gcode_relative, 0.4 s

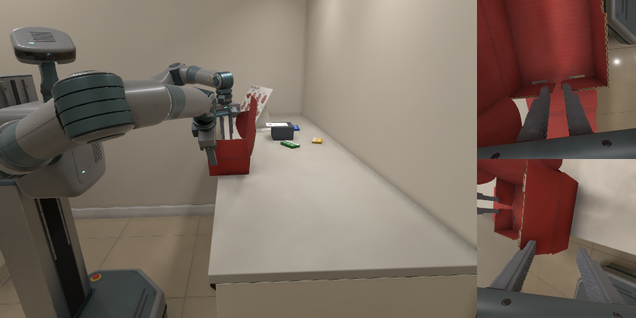R 551 4 968, 5 64 -77, 2 -77 -64, 66. L 595 283 934, 4 0 -100, -100 -4 -4, 22. Base. Camera 623 -914 1274, 2 94 -34, 100 -2 -2

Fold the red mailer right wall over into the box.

T1 G91 G1 X5.4 Y45.5 Z-21.6 A-6.4 B1.3 C0.8 S66.3
T2 G91 G1 X0.1 Y0.3 Z-0.2 A0.0 B0.0 C0.0 S22.5
